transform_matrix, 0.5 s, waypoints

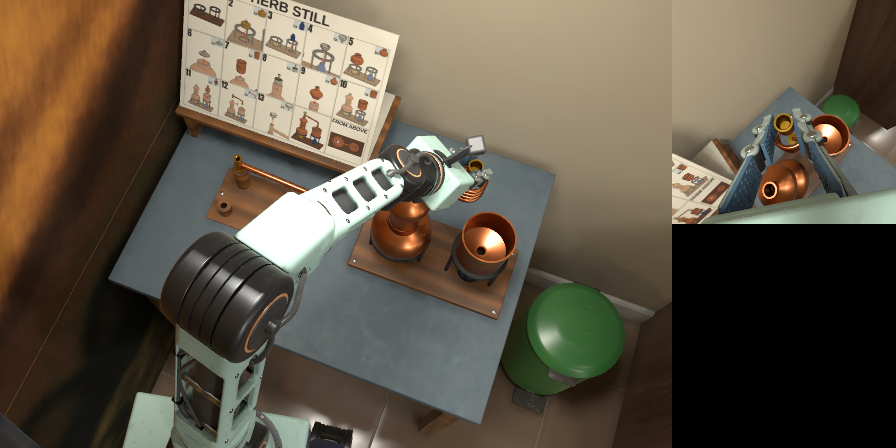R 527 -304 387, 49 -48 -73, -71 -71 0, 24. Base. Camera -2 -159 1416, 36 6 -93, 16 -99 0
matrix: 0.515 -0.706 0.486 0.527 -0.517 -0.709 -0.481 -0.304 0.684 -0.004 -0.730 0.387; gripper: 0.024
base: 0.000 0.000 0.000

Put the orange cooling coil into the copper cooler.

matrix: 0.517 -0.712 0.476 0.481 -0.522 -0.702 -0.484 -0.358 0.679 0.002 -0.734 0.360; gripper: 0.000
